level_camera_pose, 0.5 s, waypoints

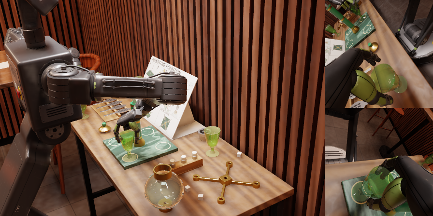R -192 757 1310, -4 100 0, -96 -3 28, 55, tips 15 10 124, 24 81 126, 6 78 125, -10 43 56, -22 41 51. L -468 745 1751, -1 100 0, -49 0 87, 83, tips 15 1 125, 24 -97 126, 6 -97 125, -10 -40 66, -21 -39 60. Base. Camera 858, -3 43 90, 100 7 0
R452689578496600500404497528055t500500500i500500500m500500500r500500500l500500500 L383686688499600500451500587083t500500500i500500500m500500500r500500500l500500500 B500500500

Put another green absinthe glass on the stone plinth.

R464675579497600500411497545096t500481499i500522500m500525500r500498507l501498506 L383689688500600500451500587069t500493500i500508500m500510500
